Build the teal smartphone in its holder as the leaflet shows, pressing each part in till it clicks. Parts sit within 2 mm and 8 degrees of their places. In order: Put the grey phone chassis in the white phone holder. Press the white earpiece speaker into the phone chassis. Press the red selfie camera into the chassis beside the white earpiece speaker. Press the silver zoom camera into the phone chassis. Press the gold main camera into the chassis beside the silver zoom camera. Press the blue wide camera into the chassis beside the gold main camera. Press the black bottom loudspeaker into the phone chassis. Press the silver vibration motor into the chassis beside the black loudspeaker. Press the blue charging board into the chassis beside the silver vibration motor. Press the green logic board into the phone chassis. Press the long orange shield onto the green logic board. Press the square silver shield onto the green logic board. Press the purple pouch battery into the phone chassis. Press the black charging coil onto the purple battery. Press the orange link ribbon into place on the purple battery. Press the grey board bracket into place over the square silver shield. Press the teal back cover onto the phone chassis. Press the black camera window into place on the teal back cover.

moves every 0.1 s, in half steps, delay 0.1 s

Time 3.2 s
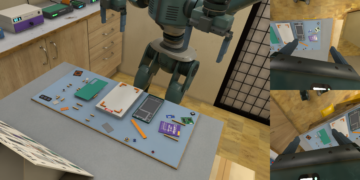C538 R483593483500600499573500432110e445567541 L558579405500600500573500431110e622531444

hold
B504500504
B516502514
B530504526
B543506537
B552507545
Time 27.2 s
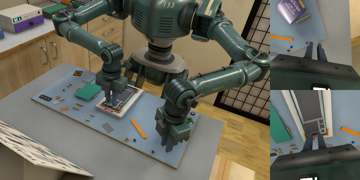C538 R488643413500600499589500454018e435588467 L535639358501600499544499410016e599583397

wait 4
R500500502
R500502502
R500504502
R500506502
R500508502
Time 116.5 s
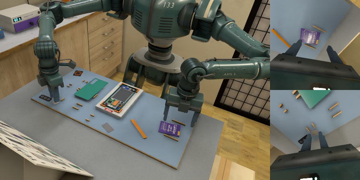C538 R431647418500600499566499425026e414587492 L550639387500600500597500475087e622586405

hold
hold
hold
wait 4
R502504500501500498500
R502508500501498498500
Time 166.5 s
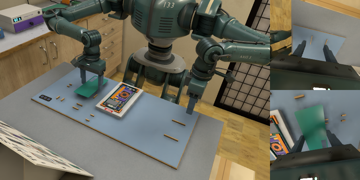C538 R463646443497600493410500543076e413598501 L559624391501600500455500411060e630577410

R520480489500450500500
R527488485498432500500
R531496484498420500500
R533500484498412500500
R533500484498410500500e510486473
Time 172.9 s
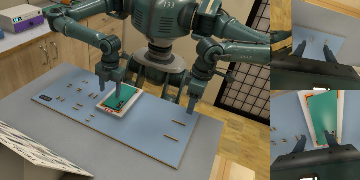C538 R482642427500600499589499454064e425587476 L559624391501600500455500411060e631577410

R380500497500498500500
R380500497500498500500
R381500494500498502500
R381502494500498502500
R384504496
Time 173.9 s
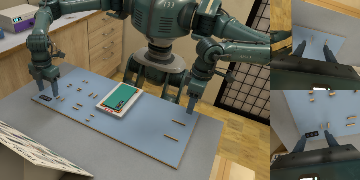C538 R421645424501600499591499458064e411585499 L559624391501600500455500411060e631577410

R492514500
R500510500
hold
hold
R500500500
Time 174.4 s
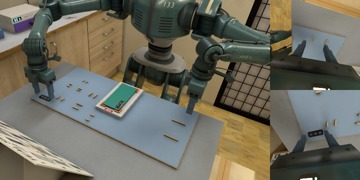C538 R418648424500600499591500458064e411586499 L559624391501600500455500411060e631577410

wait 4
R501504498502500500500
R501508498
R502512500
R500514500
R500512500
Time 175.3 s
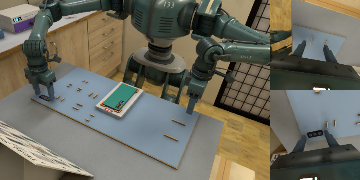C538 R419650424500600500591500458064e411587499 L559624391501600500455500411060e631577410

R500508500
R500504500
hold
R500502500500500500486
hold
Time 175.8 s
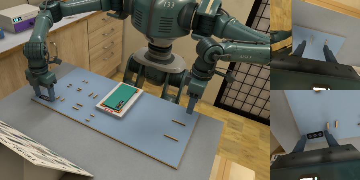C538 R419651424500600500591500458063e412588499 L559624391501600500455500411060e631577410

hold
hold
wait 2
R498496500
R498488500
R505478497500504500500
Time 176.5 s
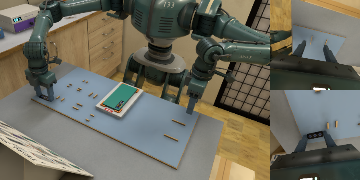C538 R418651424500600500591500458055e412588499 L559624391501600500455500411060e631577410

R516470496500508498500
R538470495500520498500
R560472491500536500500
R583478488500550500500
R599486486500558500500
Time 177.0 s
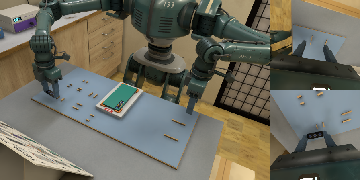C538 R428643423500600499580499440055e412585497 L559624391501600500455500411060e631577410

R607494484500564500500e521500458
R609498483500566498500e525502453
R610500485500566498500e531508449
R610500485500566500500e536508446
R610500485500566500500
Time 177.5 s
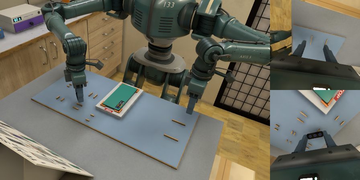C538 R458642419500600499531499405055e418586485 L559624391501600500455500411060e631577410

R610500485500568498500
R607500484500566498500
R603500485500564500500
R590500488500554500500
R570500491500544500500
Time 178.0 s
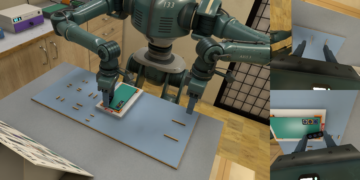C538 R488642415501600500470500405055e432589469 L559624391501600500455500411060e630577410

R542502494500528498500
R520506497498512499500
R506506499498504500500
R502506500500502500500
hold
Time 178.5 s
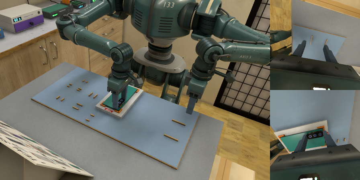C538 R496643414501600499453499411055e439590464 L559624391501600500455500411060e630577410

hold
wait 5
R500504500
R500506500502498501500
R500506500
R500506500
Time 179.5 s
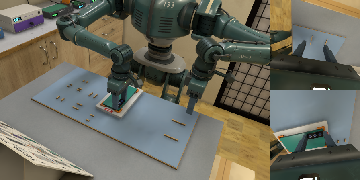C538 R496644413501600500454500411055e439591464 L559624391501600500455500411060e631577410

hold
R500502500500500500514
R500500500500500500503
hold
hold
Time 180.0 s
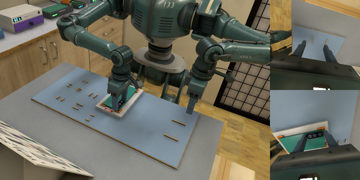C538 R496645413500600500454500411059e440591464 L559624391501600500455500411060e631577410

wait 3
R500498500
R500496500
R500496500
R500498500500500500476
hold
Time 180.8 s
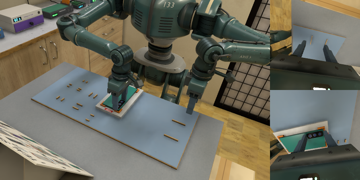C538 R496644413500600500454500411058e440591464 L559624391501600500455500411060e631577410

hold
hold
hold
R500502500
R500504500
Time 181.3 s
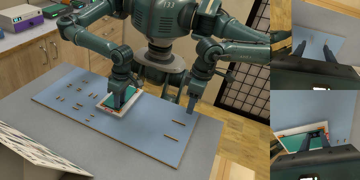C538 R496644413500600500454500411034e440591464 L559624391501600500455500411060e631577410

R500504500
R500504500
hold
R500504500
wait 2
R500498500
R500492500
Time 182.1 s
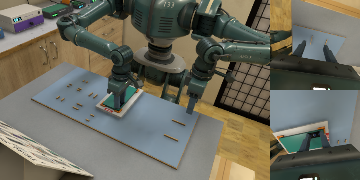C538 R496644414500600500454500411034e440591464 L559624391501600500455500411060e631577410

R497482503
R488474509500502500540
R470468522500502500540
R451464535500500500540
R430460548500500500540
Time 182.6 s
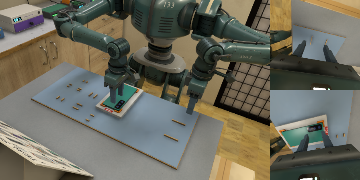C538 R491638417500600500453500411048e436588466 L559624391501600500455500411060e631577410

R417458557500500500540
R412458563502500500540
R409460566502500500539
R409464566
R409470564
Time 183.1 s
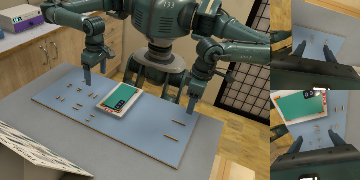C538 R468627433500600499454499411093e418583485 L559624391501600500455500411060e631577410

R409478564
R409484564
R409492566
R412498563
R425500554500500500500
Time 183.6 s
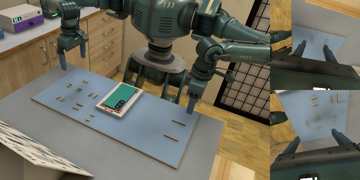C538 R442622451500600499454499411110e407580513 L559624391501600500455500411060e631577410

R442502541
R465504525
R482506511
R493506504
R498506500
